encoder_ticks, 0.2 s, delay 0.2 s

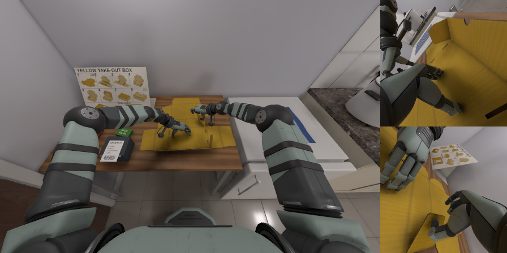R joints 99 6 17 55 -29 -14 -53, 666 -41 54, 21 20 -96, 50 82 28, 32, tips 17 9 91, 13 69 92, 5 37 62, -8 34 56. L joints 99 19 43 74 8 -30 -94, 551 54 13, -1 -3 -100, -17 99 -3, 81, tips 13 7 103, 18 -89 104, 3 -90 106, -11 -90 102. Torso joints 756. Base. Head 0 52. Camera 126 1 633, 62 0 -78, 0 -100 0
3180,2122,2240,2678,1720,1893,1447,32,17,9,91,13,69,92,5,37,62,-8,34,56,3177,2265,2542,2887,2142,1710,978,81,13,7,103,18,-89,104,3,-90,106,-11,-90,102,756,0,0,2048,2048,2635

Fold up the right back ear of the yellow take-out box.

3110,2074,2252,2597,1751,1890,1461,33,13,8,91,13,70,92,5,37,62,-9,34,56,3163,2249,2535,2867,2151,1703,980,81,11,6,103,18,-89,104,3,-93,106,-11,-90,102,756,0,0,2048,2047,2633
